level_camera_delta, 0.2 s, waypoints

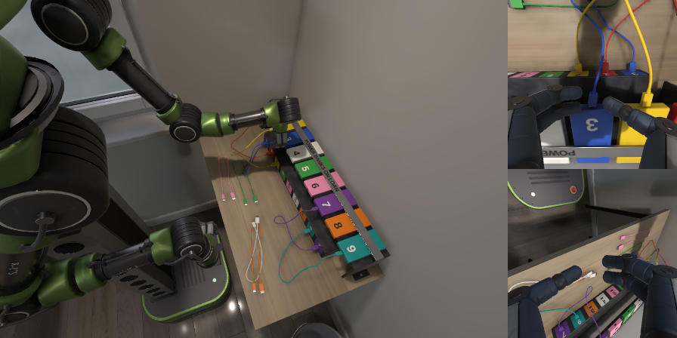R -119 790 274, 5 81 58, -28 -55 79, 25, tips 0 -22 129, 12 20 130, -12 20 131. L 105 765 684, 0 100 -1, -22 0 98, 25, tips 0 22 129, 12 -21 130, -12 -21 131. Base. Camera 910, 1 82 58, 100 -1 0

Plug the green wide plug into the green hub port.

R500500500500500500499t500500500i500500500m500500500 L500514502500504499499t500500500i500500500m500500500
